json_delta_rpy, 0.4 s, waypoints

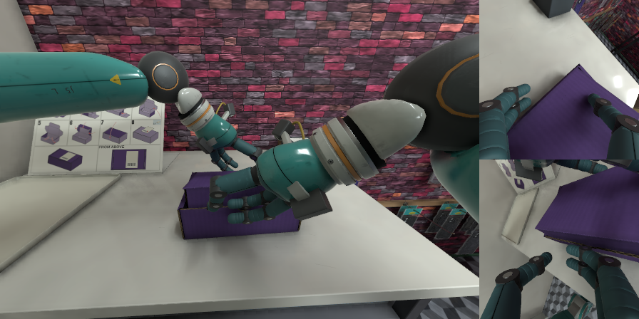R 387 37 95, 26 72 -65, 44 -68 -58, 21, tips 0 -19 146, 12 19 147, -12 18 147. L 541 12 86, 30 -55 -78, -60 -74 29, 88, tips 0 54 146, 12 -52 147, -12 -52 147. Base. Camera 201 6 250, 92 6 -39, 7 -100 0

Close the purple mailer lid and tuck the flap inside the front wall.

{"right": {"position": {"x": -0.4, "y": -42.1, "z": 8.2}, "rotation": {"roll": -6.9, "pitch": 9.5, "yaw": -11.2}, "grip": 0.16, "thumb": {"thumb_x": 0.0, "thumb_y": 0.1, "thumb_z": 0.0}, "index": {"index_x": 0.0, "index_y": 0.0, "index_z": 0.1}, "middle": {"middle_x": 0.0, "middle_y": 0.7, "middle_z": 0.3}}, "left": {"position": {"x": -3.2, "y": 0.0, "z": -9.7}, "rotation": {"roll": 6.3, "pitch": -6.8, "yaw": -2.5}, "thumb": {"thumb_x": 0.0, "thumb_y": -0.6, "thumb_z": -0.3}, "index": {"index_x": 0.0, "index_y": -0.3, "index_z": 0.0}, "middle": {"middle_x": 0.0, "middle_y": -0.1, "middle_z": -0.1}}, "base": {"forward": 0.0, "left": 0.1, "turn_left": 0.0}}
